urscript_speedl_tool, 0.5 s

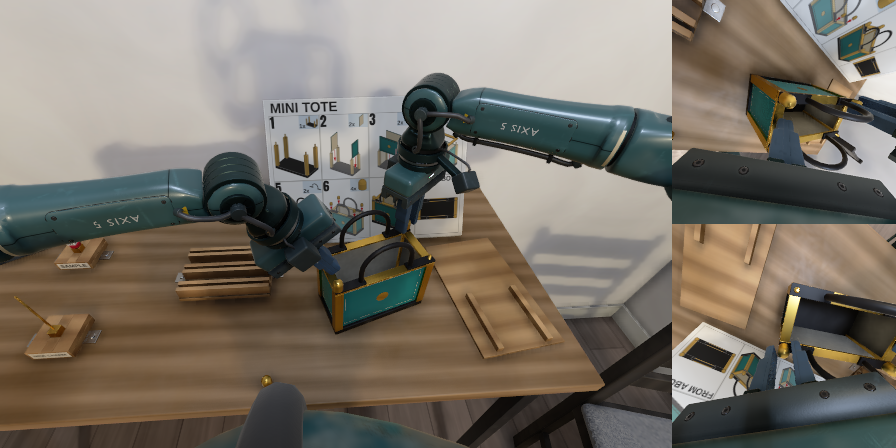R 123 382 412, 0 100 0, -69 0 -73, 21. L -8 388 319, 48 85 19, 79 -52 31, 0. Base. Head -9 43. Camera 525, 0 69 73, 100 0 0

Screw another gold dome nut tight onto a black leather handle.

speedl(in_tool([0.001, 0.000, -0.001, 0.00, 0.00, -0.04]), a=5) # right
rq_move(254) # right
speedl(in_tool([0.000, 0.000, 0.000, 0.00, 0.00, 0.00]), a=5) # left
rq_move(254) # left
set_base([0.000, 0.000, 0.000])
set_head([0.00, 0.00])
